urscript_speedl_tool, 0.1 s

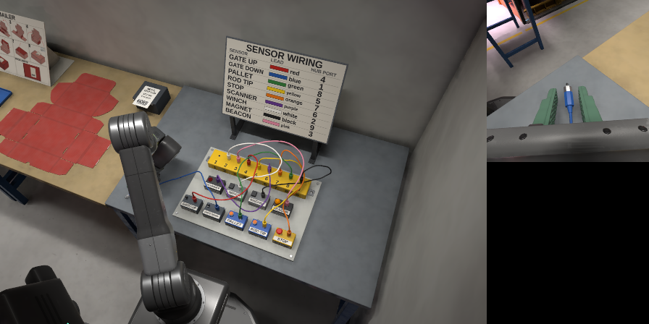R -503 1260 713, -71 57 -40, -49 0 87, 30. Base. Camera 2116, -5 84 54, 100 6 0

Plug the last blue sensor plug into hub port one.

speedl(in_tool([-0.034, 0.001, 0.032, 0.00, 0.00, 0.00]), a=5)
rq_move(186)
set_base([0.000, 0.000, 0.00])
